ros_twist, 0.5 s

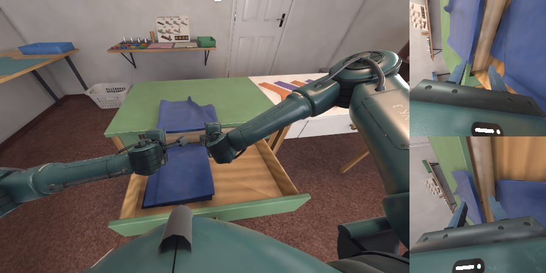R 509 -90 185, 85 -1 -53, -53 0 -85, 50. L 504 89 181, 84 -3 -54, -54 2 -84, 50. Base. Head -9 43. Camera 112 -12 552, 72 -11 -68, -15 -99 0

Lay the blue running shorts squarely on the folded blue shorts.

right_twist: {linear: {x: 0.000, y: 0.000, z: 0.000}, angular: {x: 0.00, y: 0.00, z: 0.00}}
right_gripper: {position: 0.050}
left_twist: {linear: {x: 0.000, y: 0.000, z: 0.000}, angular: {x: 0.00, y: 0.00, z: 0.00}}
left_gripper: {position: 0.050}
cmd_vel: {linear: {x: 0.009, y: 0.008}, angular: {z: 0.000}}
head: {pan: 0.00, tilt: 0.00}
